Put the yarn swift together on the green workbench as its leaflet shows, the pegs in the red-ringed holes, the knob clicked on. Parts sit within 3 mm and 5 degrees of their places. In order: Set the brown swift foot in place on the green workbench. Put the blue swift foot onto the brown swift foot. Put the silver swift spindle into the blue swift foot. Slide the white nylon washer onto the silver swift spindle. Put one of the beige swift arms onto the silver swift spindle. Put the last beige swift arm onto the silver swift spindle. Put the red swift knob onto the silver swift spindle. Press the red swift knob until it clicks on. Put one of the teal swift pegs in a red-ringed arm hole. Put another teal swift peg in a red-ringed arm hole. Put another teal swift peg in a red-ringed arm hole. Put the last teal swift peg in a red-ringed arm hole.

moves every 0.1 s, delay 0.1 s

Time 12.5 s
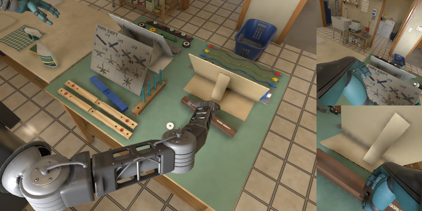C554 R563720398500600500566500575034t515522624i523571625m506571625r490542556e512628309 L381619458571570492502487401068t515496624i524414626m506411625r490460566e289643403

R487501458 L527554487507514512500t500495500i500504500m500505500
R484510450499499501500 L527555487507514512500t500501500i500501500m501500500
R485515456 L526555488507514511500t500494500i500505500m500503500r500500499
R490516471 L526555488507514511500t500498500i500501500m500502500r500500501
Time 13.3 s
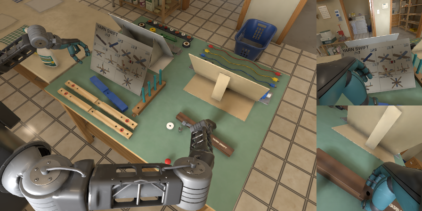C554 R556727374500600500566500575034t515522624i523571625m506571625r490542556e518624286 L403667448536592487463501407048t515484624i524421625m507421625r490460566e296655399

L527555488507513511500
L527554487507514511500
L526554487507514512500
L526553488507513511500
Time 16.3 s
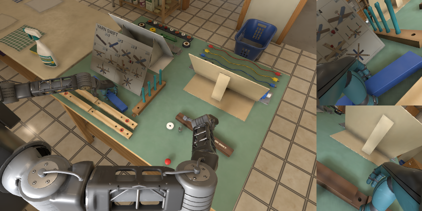C554 R556715374500600500566500575052t515513624i523580625m506580625r490540565e519619282 L426726436501600501428501431037t515481625i524428626m506428626r490460566e320671393

Lt503464488i498518495m499516494
Lt503466488r500500497
Lt503465488i498519495m499518494r500500497
hold
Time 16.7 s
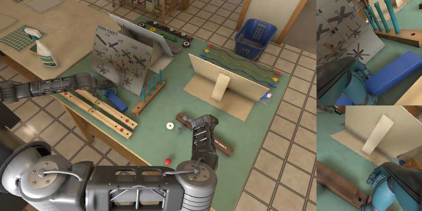C554 R556715374500600499566500575052t515513624i523580625m506580625r490540566e519619282 L426726436501600501428501431034t515477624i524429625m506428625r490460563e320671393

L500499501r500500497
L501499501
Lt504465487r500499497
hold
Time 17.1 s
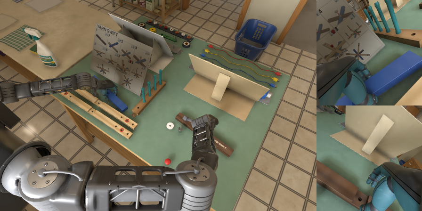C554 R556715374500600499566501575052t515513624i523580625m506580625r490540566e519619282 L426726436501600501428501431034t515478625i523429625m506429625r490460559e320670394

hold
R493495503502500502500 L500494500r500499498
R485488507503500506500 L500487500
R473479511505501511500 L500475500
R461471515507502515500 L500465501r499499499
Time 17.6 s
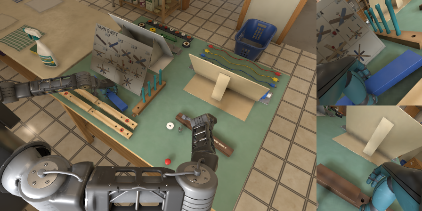C554 R553713375496600502566502575052t515513624i523580625m506580625r490540566e519618281 L426724436501600501428501431034t515478624i524429625m506429625r490458557e320670394

R454466517508501517500 L500460501500500499500
R453465518508501518500 L500459500498500499500
R452465519508501518500e500491494 L502459499495499496500e498490511
R452465519508501519500 L504459499492498492500e497491509
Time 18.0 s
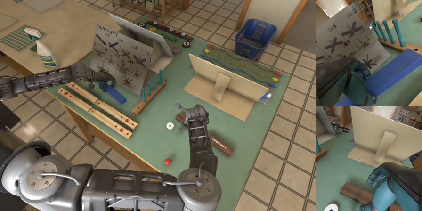C554 R533699383473595513566509575052t515513624i523580625m506580625r490540566e519615275 L426708436502600500428502431034t515478624i524429625m506429626r489457556e319667397

R452465519508501519500 L504461499488496488500e496494505
R452466518508501519500 L506462498484496485500
R451466519509502519500 L507464498482495483500
R451467518508502518500 L507464498481495482500
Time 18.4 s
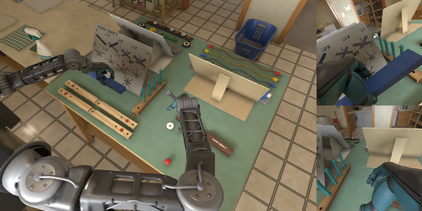C554 R511683391448582524563518575052t515513624i523580625m506580625r490540566e519612274 L429691434520597483431501427034t515477624i523429625m506429626r489457556e317664400

R451467518508501518500 L507465497480495482500
R451466519509501519500 L507467497480495482500
R452468519508501518500e501498510 L508470497481495482500
R452472518508501517500e501496514 L507473496481495482500
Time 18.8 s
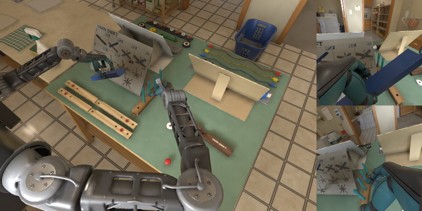C554 R489668399429561535559525576052t515513624i523580625m506580625r490540566e519612275 L433675432546579460437497422034t515477624i523429625m506429626r489457556e316666398

R453484519506500513500 L508476496481495481500
R456499519503500508500 L508480496480494481500
R466507515502500504500 L508485495480494482500
R478508510 L509488495481495482500
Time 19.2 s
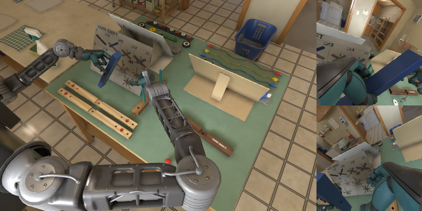C554 R469661408419544539555530578052t515513624i523580625m506580625r490540566e519612284 L437663430568549445442491419034t515477624i523429625m506429626r489457556e317671392

R490506505 L509491494481495482500
L509493494481495482500
L510496494481495481500
L510498494481495481500
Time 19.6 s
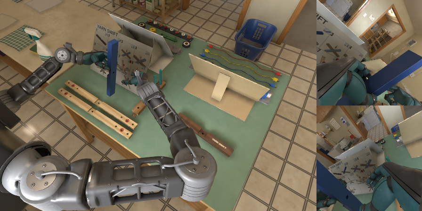C554 R462663410419543540554530578052t515513624i523580625m506580625r490540566e519615289 L441657427581512442444483419034t515477624i523429625m506429625r489457556e321679383

L510499493481495482500
L509498494482495483500e512512474
L508498494484496486500e506507483
L507499496488497489500e503504489
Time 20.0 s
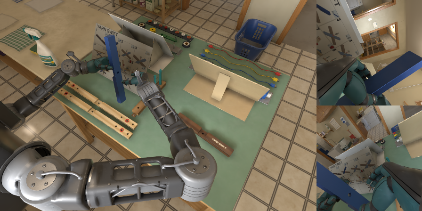C554 R463663410419543540555530578052t515513624i523580625m506580625r490540566e519615289 L445655425583473450444476421034t515477624i523429625m506429625r489457556e327685370

L505498497492497492500e502502493
L503499498495498496500e500501497
L501499499497500498500
hold
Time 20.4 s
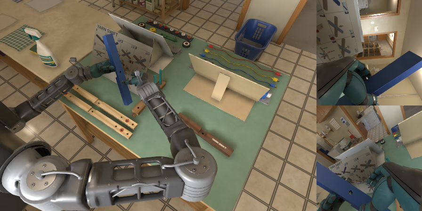C554 R463663410419543540555530578052t515513624i523580625m506580625r490540566e519614289 L447654424580458458444472422034t515477624i523429625m506429625r489457556e328687367

L500500500500500500500
hold
R499500500
R494503501500501499500
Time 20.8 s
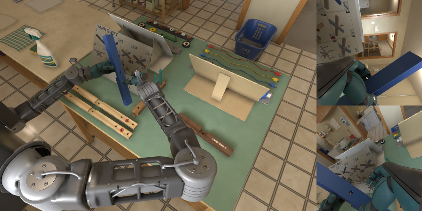C554 R463663410419543540555530578052t515513624i523580625m506580625r490540566e519615289 L447654424580457458444471422034t515477624i523429625m506429625r489457556e328687366

R487506502500502498500
R482509505501502499500
R481510507501502499500t500505500i500495500m500495500
R484508507e497511512
